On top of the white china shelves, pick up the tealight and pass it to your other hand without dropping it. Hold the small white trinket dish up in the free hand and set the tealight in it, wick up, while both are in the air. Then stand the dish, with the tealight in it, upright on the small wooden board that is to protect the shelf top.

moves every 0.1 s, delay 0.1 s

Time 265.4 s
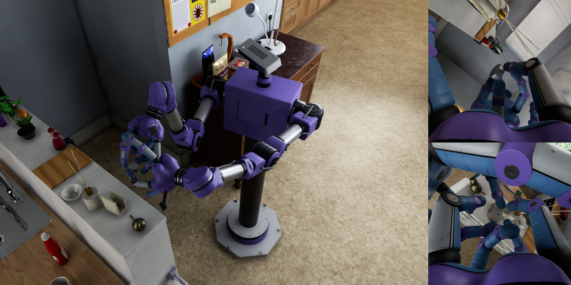C545 R427716441460564435415501553065t500446678i535500679m499531681r526500613 L429717438410517539460495409032t500526678i640500661m499474679r360500661

Rm501506499
Rm500506499
Rm500506499
Rm500506499
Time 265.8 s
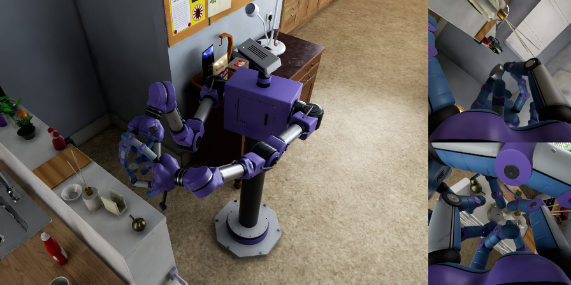C545 R427716441460564435415501553072t500446679i535500679m500537680r526500613 L429717438410517539460495409032t500526678i640500661m499474679r360500661

R501499501m500506499 L501500500
R505492508m500506499 L503500500
R507485516m500507500 L507501501
R500482525498499501500m500508500 L510501502500502500500
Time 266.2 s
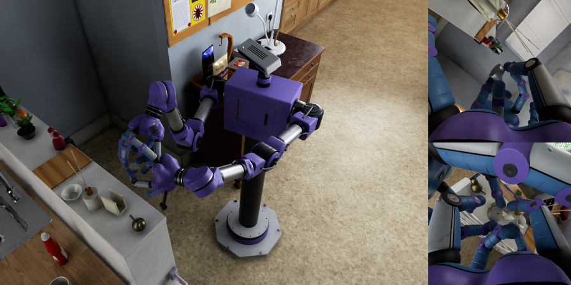C545 R428714443460564434415501553079t500446679i535500679m500544679r526500613 L430717438409517539460495409032t500526678i640500661m499474679r360500661

R489486529495497502500m500508500 L512502502500504499500
R477499522491494503500m500507500 L512502502499505499500
R469512511487492504500m500505500 L512502502499505499500
R465518504486491505500 L512502501500505498500
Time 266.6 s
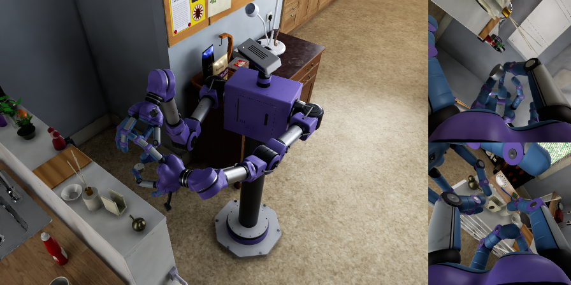C545 R422710453462555426412503547088t500446679i535500679m500553679r526500613 L435718439412518543455495411032t500526678i640500661m499474679r360500661

R464520501486489505500 L513502501500505498500
R464521500486488505500 L515501502500506498500
R461524499488487505500 L515503502500507498500
R457527498490486505500 L516503502500507498500
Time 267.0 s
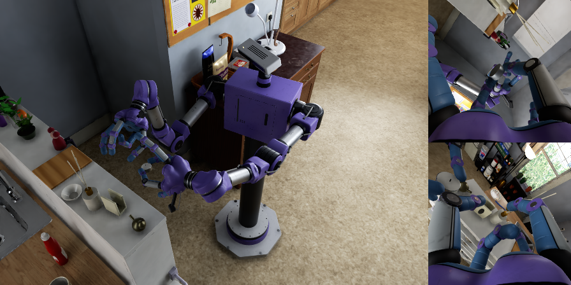C545 R407718453472537411405504532090t500446679i535500679m500555679r526500613 L441719440416521550449496414032t500526678i640500661m499474679r360500661

R453528499492484504500 L517503502500507498500
R450528499496483503500 L517502502500507497500
R450527499500484502500 L515502502500507497500
R452526498505485502500 L514502502500506498500
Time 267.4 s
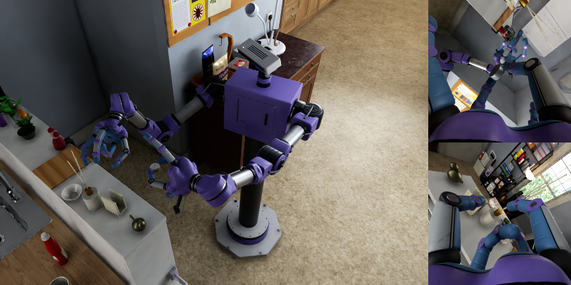C545 R388730452492529405400500509090t500446679i535500679m500555679r526500613 L449720441422523558441498420032t500526678i640500661m499474679r360500661

R455524498508487502500 L512502502500505498500
R463519498509489501500 L509502501499504499500
R470516498510491501500 L508501501499503499500
R473514498510493501500 L507501501500502499500
